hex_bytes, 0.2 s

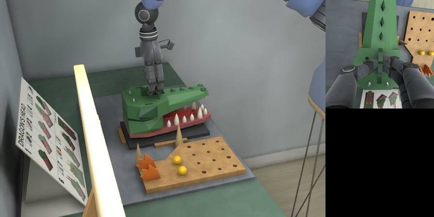R -53 614 1247, 4 100 -4, 28 -4 -96, 6, tips 0 -14 176, 15 14 178, -15 14 178. Base. Camera 809, -2 49 87, 100 3 0

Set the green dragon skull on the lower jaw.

80380183F800800800FFF800800800800800800800800800800800800
